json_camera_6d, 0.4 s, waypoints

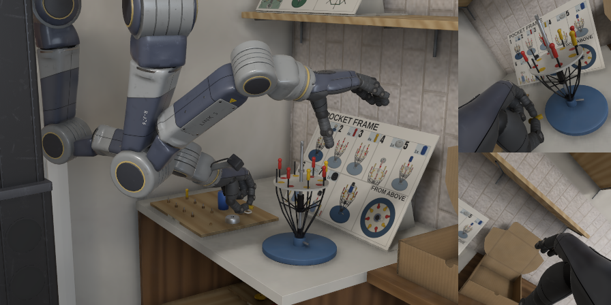R 216 -57 1146, 50 73 47, 72 -65 24, 96, tips 15 -12 123, 21 106 124, 4 106 125, -13 107 122, -28 104 102. L 44 127 1471, 36 85 38, -45 52 -73, 0, tips 18 -36 106, 19 -54 108, 7 -43 67, -10 -41 60, -22 -40 55. Base. Camera 597, 0 -97 -24
{"right": {"position": [0.216, -0.057, 1.146], "rotation": [-0.482, -0.211, 0.851, 0.717, -0.653, 0.244], "gripper": 0.096, "thumb": [0.015, -0.012, 0.123], "index": [0.021, 0.106, 0.124], "middle": [0.004, 0.106, 0.125], "ring": [-0.013, 0.107, 0.122], "little": [-0.028, 0.104, 0.102]}, "left": {"position": [0.044, 0.127, 1.471], "rotation": [0.814, -0.091, -0.574, -0.454, 0.517, -0.726], "gripper": 0.000, "thumb": [0.018, -0.036, 0.106], "index": [0.019, -0.054, 0.108], "middle": [0.007, -0.043, 0.067], "ring": [-0.010, -0.041, 0.060], "little": [-0.022, -0.040, 0.055]}, "base": [0.000, 0.000, 0.000]}

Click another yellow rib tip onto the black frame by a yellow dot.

{"right": {"position": [0.217, -0.057, 1.146], "rotation": [-0.483, -0.217, 0.848, 0.721, -0.649, 0.244], "gripper": 0.096, "thumb": [0.015, -0.012, 0.123], "index": [0.021, 0.106, 0.124], "middle": [0.004, 0.106, 0.125], "ring": [-0.013, 0.107, 0.122], "little": [-0.028, 0.104, 0.102]}, "left": {"position": [0.039, 0.093, 1.471], "rotation": [0.679, 0.111, -0.725, -0.631, 0.593, -0.500], "gripper": 0.000, "thumb": [0.018, -0.039, 0.105], "index": [0.019, -0.051, 0.107], "middle": [0.007, -0.044, 0.067], "ring": [-0.010, -0.042, 0.060], "little": [-0.021, -0.040, 0.055]}, "base": [0.000, 0.000, 0.000]}
